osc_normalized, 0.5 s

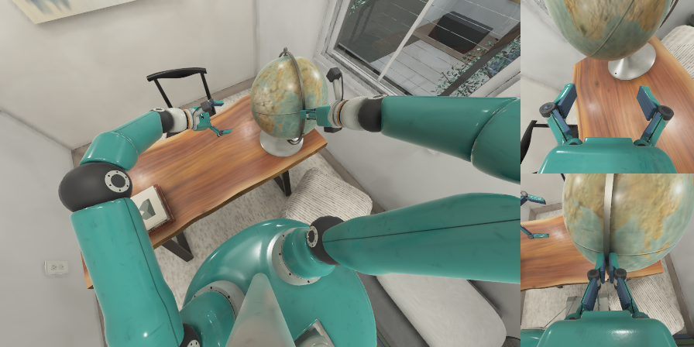R 391 -381 1082, 77 -1 -64, -9 -99 -9, 6. L 598 -183 992, 3 -89 -45, -85 21 -48, 96. Camera 114 -34 1497, 37 -23 -90, -53 -85 0

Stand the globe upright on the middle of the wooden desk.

[0.000, 0.000, 0.000, 0.000, 0.000, 0.000, 1.00, 0.012, -0.041, -0.018, -0.013, -0.006, -0.002, -1.00]
